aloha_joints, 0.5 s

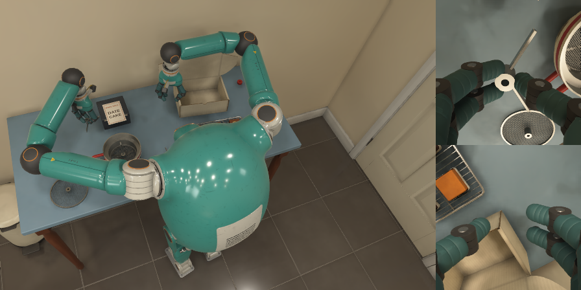R joints 102 45 -67 110 102 -95 39, 374 -37 1054, 0 1 -100, 66 75 1, 32, tips 0 -25 146, 12 24 147, -12 24 147. L joints 69 67 -46 102 87 -101 79, 464 284 986, 1 1 -100, -86 -52 -1, 7, tips 0 13 145, 12 -11 146, -12 -11 146. Torso joints 480. Base. Camera -442 361 2129, 42 -35 -84, -51 -85 11
[1.210, 1.174, -0.798, 1.779, 1.519, -1.767, 1.375, 0.05, 0.000, 0.013, 0.145, 0.012, -0.011, 0.146, -0.012, -0.011, 0.146, 1.772, 0.781, -1.162, 1.918, 1.786, -1.653, 0.686, 0.25, 0.000, -0.025, 0.146, 0.012, 0.024, 0.147, -0.012, 0.024, 0.147, 0.480, 0.000, 0.000, 0.000]

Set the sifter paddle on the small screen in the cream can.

[1.243, 1.269, -0.823, 2.206, 1.666, -1.720, 1.769, 0.00, 0.000, 0.002, 0.140, 0.012, -0.002, 0.142, -0.012, -0.002, 0.143, 1.776, 0.782, -1.160, 1.919, 1.787, -1.655, 0.689, 0.25, 0.000, -0.025, 0.146, 0.012, 0.024, 0.147, -0.012, 0.024, 0.147, 0.479, 0.000, 0.000, 0.000]
